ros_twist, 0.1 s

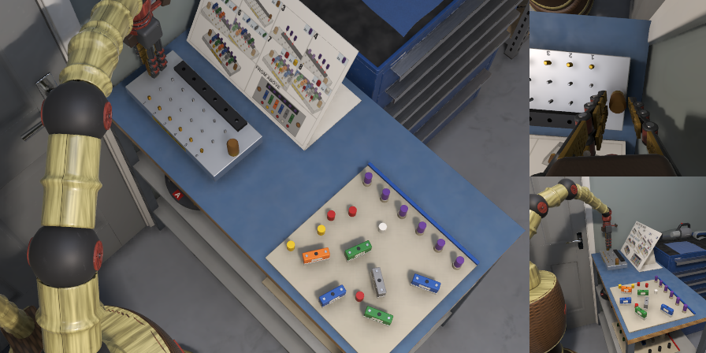R 529 570 82, 0 0 -100, -23 97 0, 34. Camera 185 -400 1658, 22 33 -92, 80 -60 -3

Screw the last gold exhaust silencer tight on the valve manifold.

twist: {linear: {x: 0.001, y: 0.000, z: 0.003}, angular: {x: -0.01, y: 0.01, z: 0.03}}
gripper: {position: 0.034}
